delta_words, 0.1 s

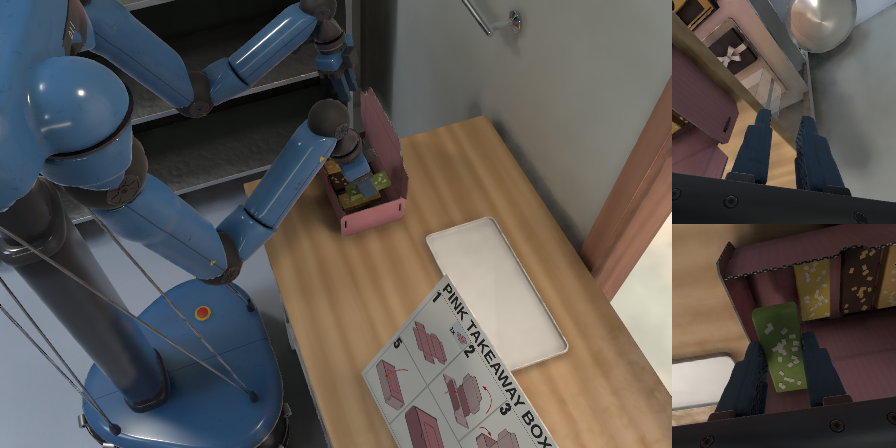R 27 1062 824, 29 95 11, -34 0 94, 33. L -5 1066 1094, 26 96 -12, 42 0 91, 25. Base. Camera 1178, -3 83 56, 100 3 0

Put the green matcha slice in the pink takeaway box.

R right 1 down 39 near 1 tipnear 7 tipleft 3 close 2 L right 0 B500500500
